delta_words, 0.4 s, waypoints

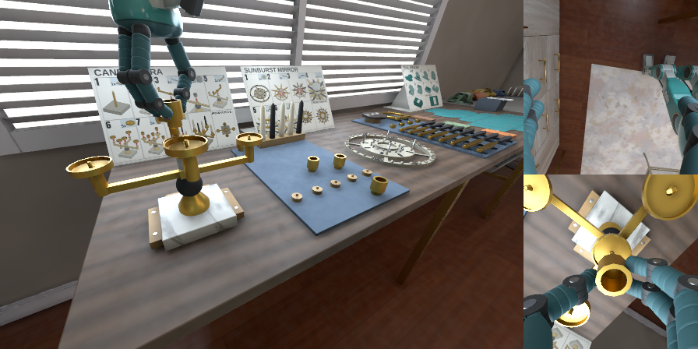R -139 56 310, 1 100 -2, -36 -1 -93, 22, tips 0 -19 144, 12 22 146, -12 18 146. L -452 -120 -257, 0 100 0, 83 0 56, 126, tips 0 75 145, 12 -74 147, -12 -74 147. Base. Head -34 30. Camera 277, 0 50 87, 100 0 0

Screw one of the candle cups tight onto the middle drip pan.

R right 3 down 14 away 1 tipnear 1 close 15t500519492i500481493m500487495 L right 0 B500500500
